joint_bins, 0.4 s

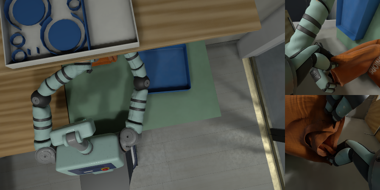R joints 109 49 -28 56 107 -88 -57, 786 -184 249, 78 -3 -63, 0 100 -6, 0, tips 17 36 103, 18 50 105, 4 48 105. L joints 135 23 -69 62 95 -61 -11, 662 -185 250, 73 -4 -68, -1 100 -6, 1, tips 14 -34 104, 17 -49 106, 3 -46 105. Torso joints 69. Base. Camera 251 -312 1244, 11 -2 -99, -17 -99 0

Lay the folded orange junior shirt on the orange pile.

132 122 123 131 121 129 134 0 128 128 128 128 128 128 128 128 128 127 146 122 150 126 137 136 0 128 128 128 128 128 128 128 128 128 127 128 128 128
